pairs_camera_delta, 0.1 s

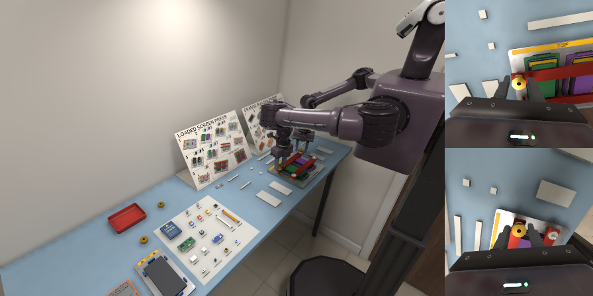R 453 11 1358, 1 86 51, 92 19 -35, 38. L 299 92 1225, 1 86 51, 85 -28 45, 38. Base. Camera 774, -1 -86 -51

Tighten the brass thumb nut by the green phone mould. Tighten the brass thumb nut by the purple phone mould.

R: position x=+0 y=+0 z=+0 rotation rx=+0.1 ry=-23.2 rz=-13.8 | L: position x=+0 y=-1 z=+0 rotation rx=-0.4 ry=-22.8 rz=-13.5 | base forward=+0 left=+0 turn_left=+0.0
